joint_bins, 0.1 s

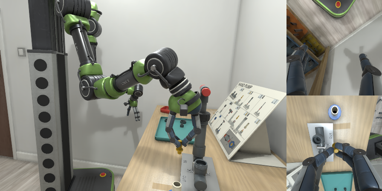R joints 48 20 94 20 -79 151, 477 -603 885, 0 1 -100, -96 29 0, 1, tips 0 -9 145, 12 10 146, -12 9 146. L joints -5 -6 93 -34 -109 -60, 379 251 688, 0 0 -100, -50 87 0, 126, tips 0 75 145, 12 -74 147, -12 -74 147. Torso joints 604. Camera 306 -1046 1103, 12 98 -18, 99 -11 3

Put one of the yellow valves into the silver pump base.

125 133 119 119 134 140 0 128 127 128 128 129 128 128 129 128 128 128 128 128 128 128 255 128 128 128 128 128 128 128 128 128 128
